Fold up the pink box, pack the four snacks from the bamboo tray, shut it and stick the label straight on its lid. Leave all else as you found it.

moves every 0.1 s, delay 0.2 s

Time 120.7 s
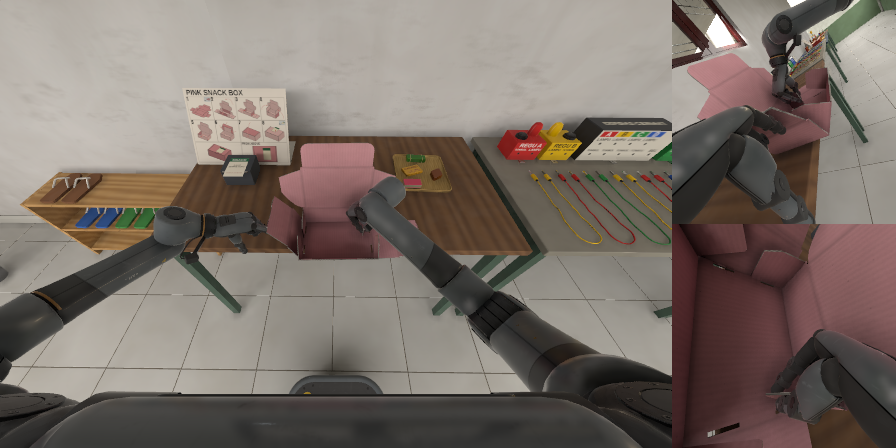C551 R525655364523597499425518564000t509533623i523543622m506545564r486543555e579611276 L448642345530594513413533462071t517513622i529395624m506457575r487460567e384581256 E500552

L504499504499500501500
hold
hold
L507498505499500502500
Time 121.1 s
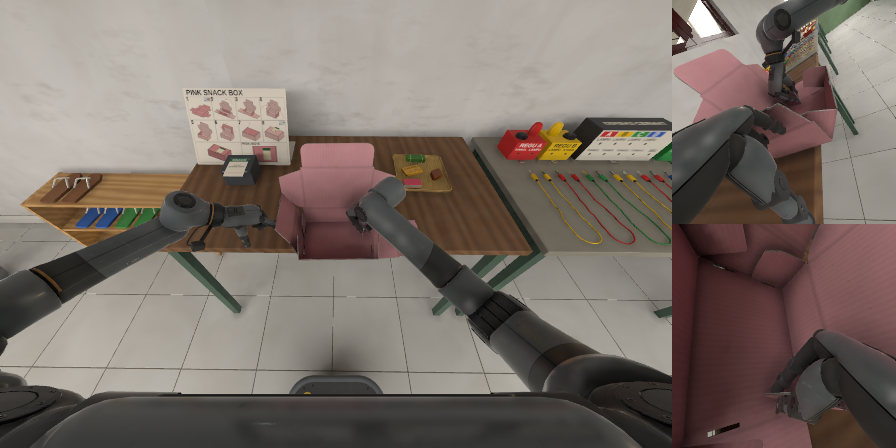C551 R525655364523597499425518564000t509533623i523543622m506545564r486543555e579611276 L451640346525596511412527462071t517513622i529395624m506457575r487460567e384578258 E500552

L515495508497500505500
L518493511497500507500
L517493510497500507500
L511496507i500501500
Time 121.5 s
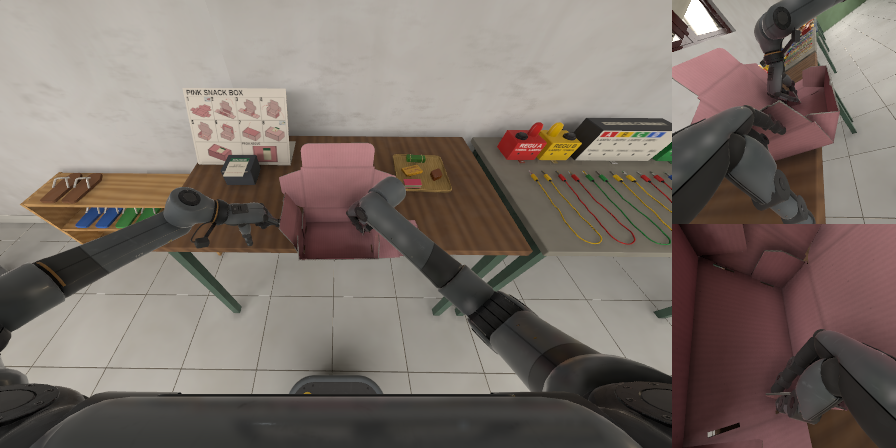C551 R525655365523597499425518564000t509533623i523543622m506545564r486543555e580611276 L454639347522597509411524462071t517513622i529395624m506457575r487460567e385577261 E500552

hold
Li500499499
Li500499500
Li500501500
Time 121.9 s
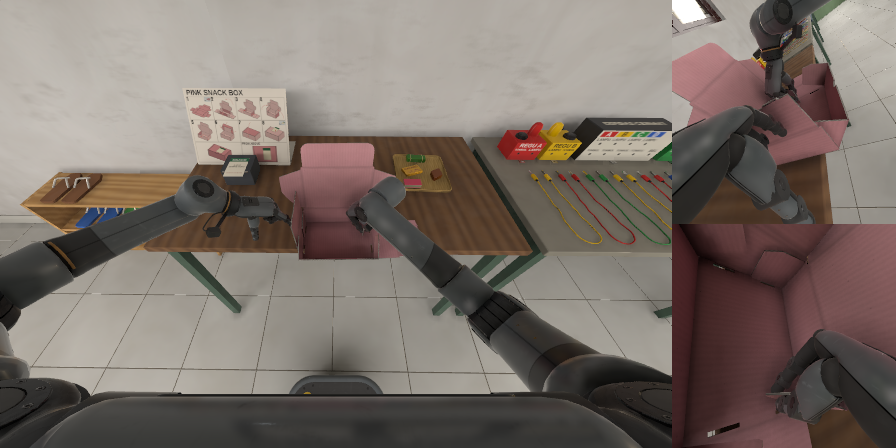C551 R525655364523597499425518564000t509533623i523543622m506545564r486543555e579611276 L458637349516598507409517461069t517513622i529399624m506457575r487460567e386574266 E500552

Li500501501
Li500502501
Li500502501
Li500502500
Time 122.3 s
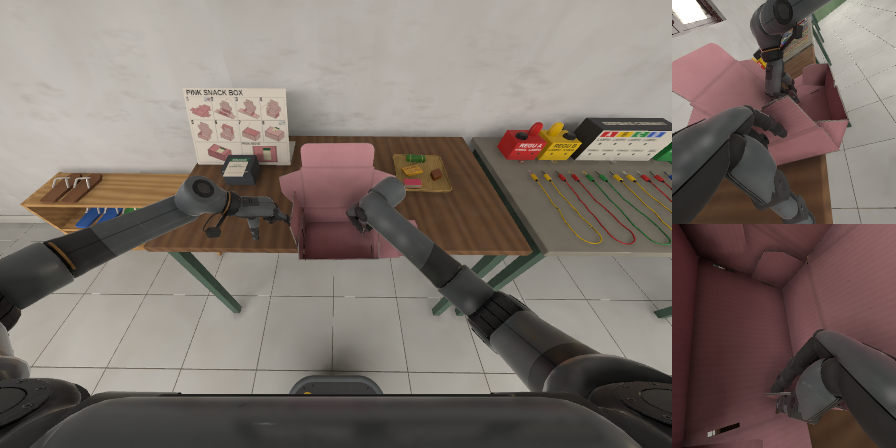C551 R525655364523597499425518564000t509533623i523543622m506545564r486543555e579611276 L458637349516598507410517461068t517513622i528401625m506457575r487460567e386574266 E500552

hold
Li500499499
hold
hold
Li500499500
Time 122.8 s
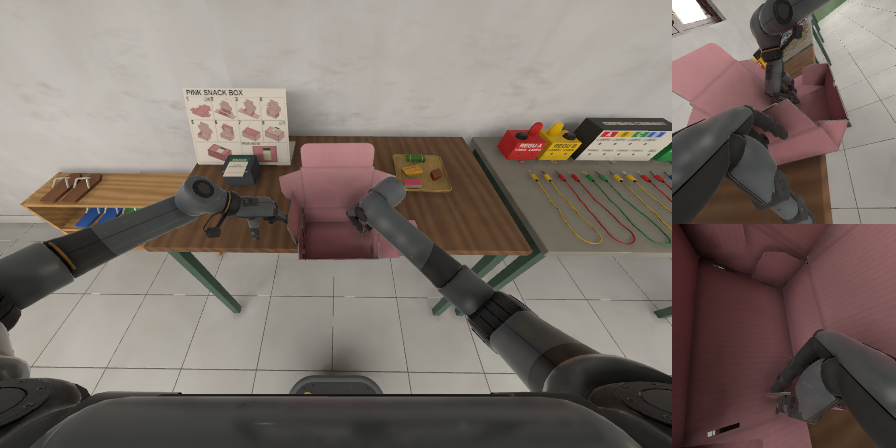C551 R525655364523597499425518564000t509533623i523543622m506545564r486543555e579611276 L458637349516598507410517461066t517513622i528404625m506457575r487460567e386574266 E500552

hold
Li500501501
hold
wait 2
L506504500501494497500
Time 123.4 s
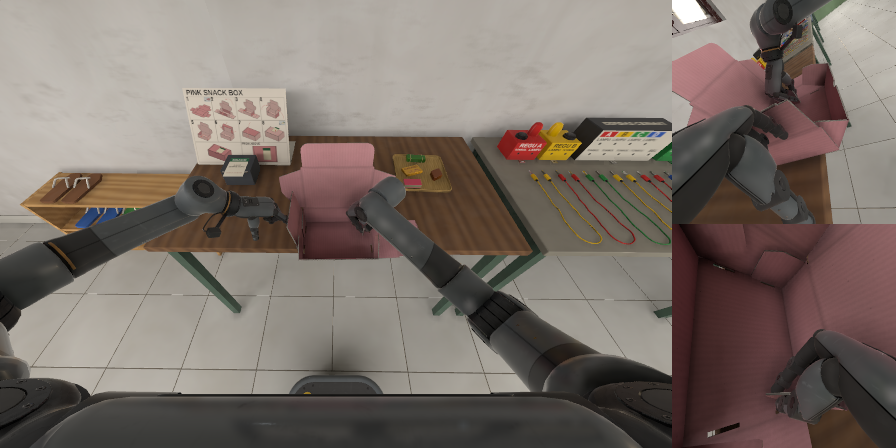C551 R525655364523597499425518564000t509533623i523543622m506545564r486543555e579611276 L458637349516598507410517461066t517513622i528405626m506457575r487460567e386574266 E500552

L512507497503487494500i500498499
L515508496505484492500i500497499
L516508496505484492500i500495499
L515508496505484494500i501492499
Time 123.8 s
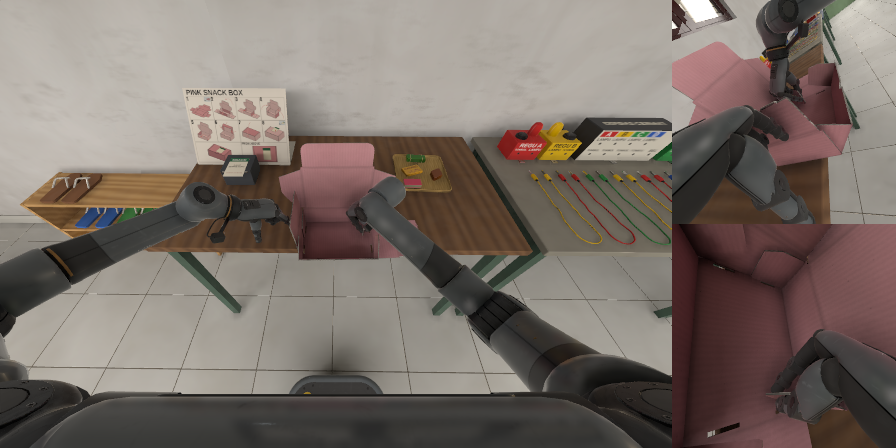C551 R525655364523597499425518564000t509533623i523543622m506545564r486543555e579611276 L461638348519598510414522453065t517513622i528407627m506457575r487460567e385575263 E500552

L513508496504484495500i501493498
L511507497503486496500i501492498
L511506497503489497500i501491498
L511505498503491498500
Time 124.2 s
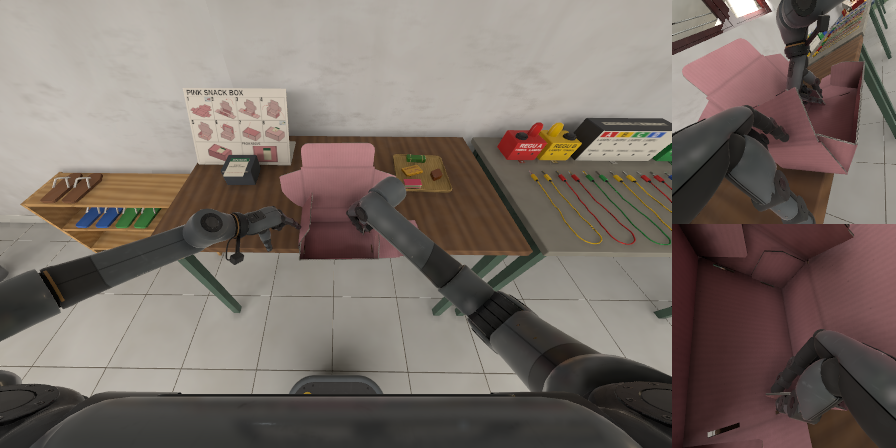C551 R525655365523597499426518564000t509533623i523543622m506545564r486543555e580611276 L466640346525594525433535435064t517513622i528408626m506457575r487460567e383574259 E500552

L511505497503489497500i501491498e504468526
L509507497503485497500e506483520
L509508496503483498500e507500514
L510508496502483499500i500499500e508508513
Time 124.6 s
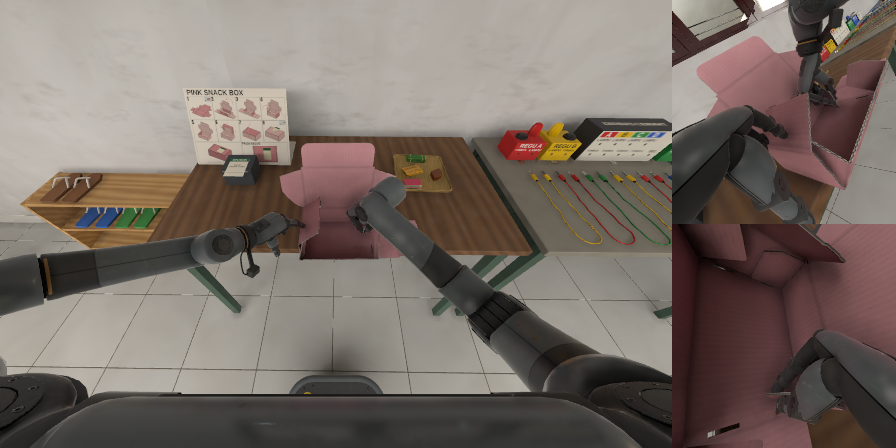C551 R525656364522597499425518564000t509533623i523543622m506545564r486543555e579611276 L470641344525591534447542427068t517513622i528401625m506457575r487460567e384563267 E500552

L511507497501483500500i500501500
L513505498500482501500i499503501
L513505499499482501500
L513505498499483501500i499503501
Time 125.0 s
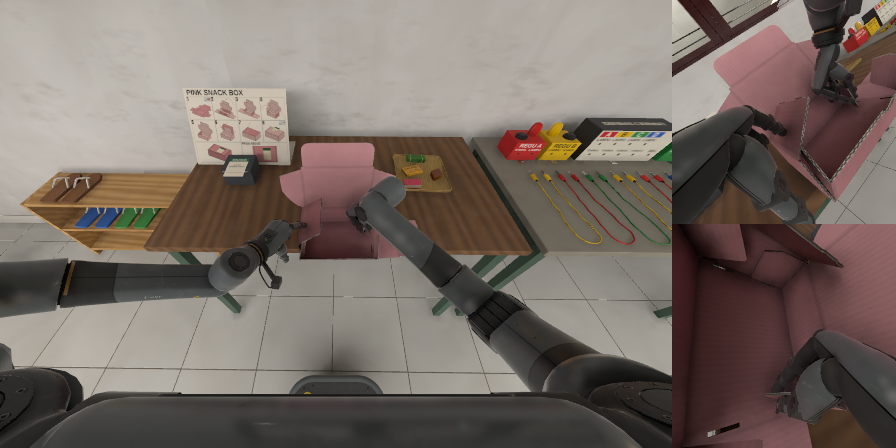C551 R525655365523597499425518564000t509533623i523543622m506545564r486543555e579611276 L473642342519588543466547418069t517513622i529399624m506457575r487460567e386566270 E500552

L513505498499483501500i499504501
L513506498499483502500e521524516
L510505499499488502500i499505501
L506504501499495501500
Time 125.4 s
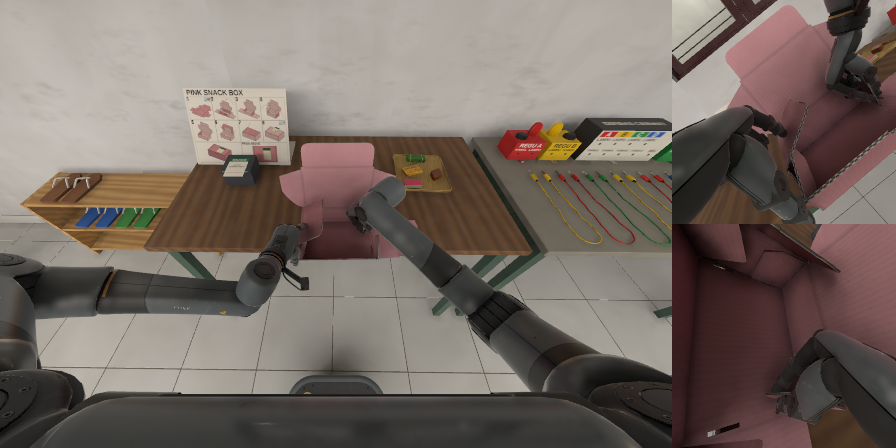C551 R525655365523597499425518564000t509533623i523543622m506545564r486543555e579611276 L477643340505588547493547412069t516513622i528400625m506457575r487460567e394578277 E500552

Lt501499500i499506501
L503504502t501500500i499507501
Li499507502
Li499508502
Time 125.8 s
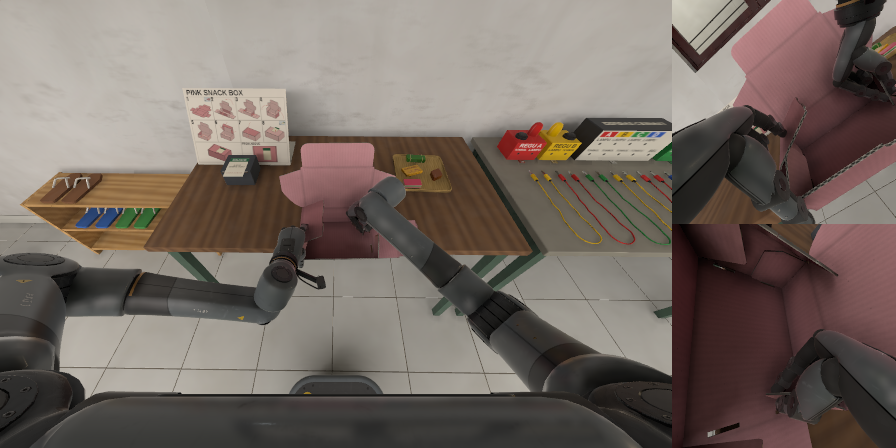C551 R525656365523597499425518564000t509533623i523543622m506545564r486543555e579611276 L478643339501588547500547412068t517512622i528400625m506457575r487460567e396580278 E500552

Li499509502
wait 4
Li499509502
hold
hold
hold
Li499508501
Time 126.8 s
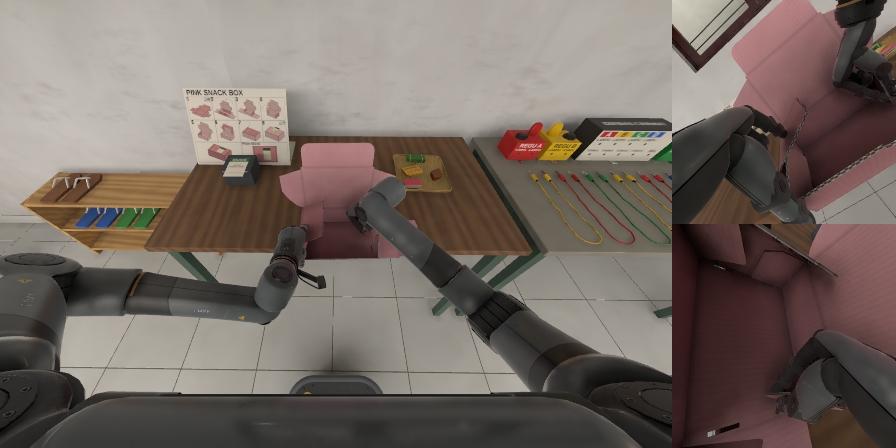C551 R525656365523597499425518564000t509533623i523543622m506545564r486543555e579611276 L479643340501588548500548412068t517513622i528402626m506457575r487460567e396580278 E500552

Li499507501
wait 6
Li499508501
hold
Li499509502
hold
hold
hold
Li499508501
hold
hold
hold
L501504501498502498500t500490502i499509502
L500503500498502496500t500484502i499510500
L501503501499502497500t500494502i499511500
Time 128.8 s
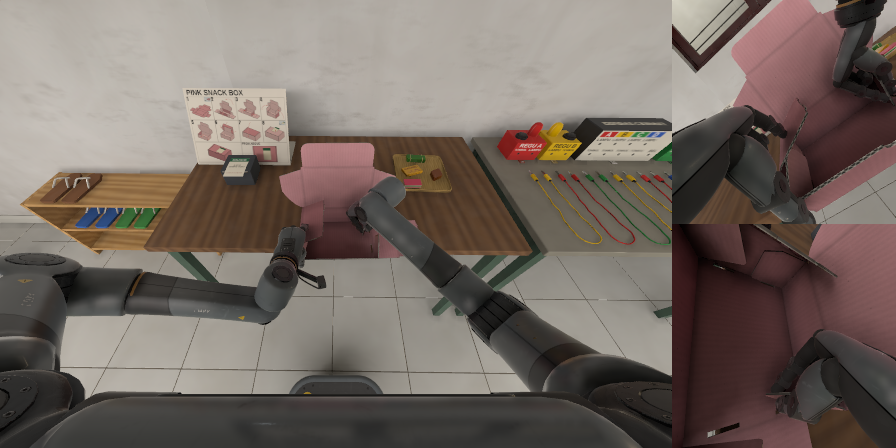C551 R525656364523597499425518564000t509533623i523543622m506545564r486543555e579611276 L479643340501588548500548412068t517513622i528402625m506457575r487460567e396580278 E500552

L502503503t499501500
L503503504500501499500i499512500
L504503504t500496501i500503501r500500499
L504504504500500500500t500490501i499507501m500500498r500500497
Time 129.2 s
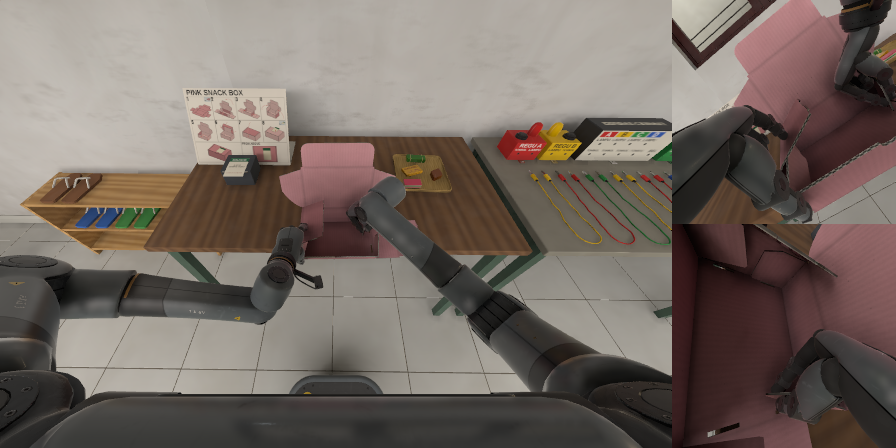C551 R525656365523597499425518564000t509533623i523543622m506545564r486543555e579611276 L478642340505588548501548412058t517505624i528406625m506457575r487460567e395579277 E500552

L504503505t501485502i499512501m500500497
L504503505500500500500m500500497r500500497
L504503505500500500500t501490500i499512500m500500497r500500497
L504504504501500500500m500500497r500500497
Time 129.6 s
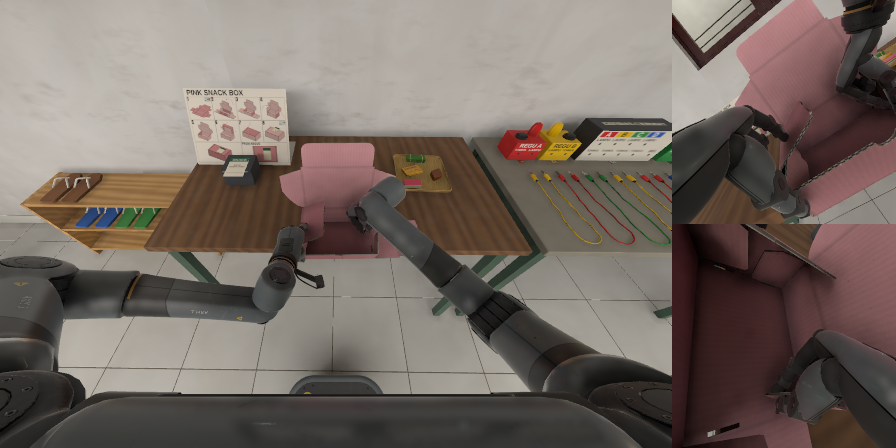C551 R525656365523597499425518564000t509533623i523543622m506545564r486543555e579611276 L479642341506587550503550413047t516497625i527411626m506456573r487460564e396580277 E500552

L504503504t500494500i499511500m500500497r500500497
L504503504501501500500t500493499i499512499m500500497r500500497
L505503505501501500500m500500497
L505503504501500500500t501499499i500505499m500500497r500499498
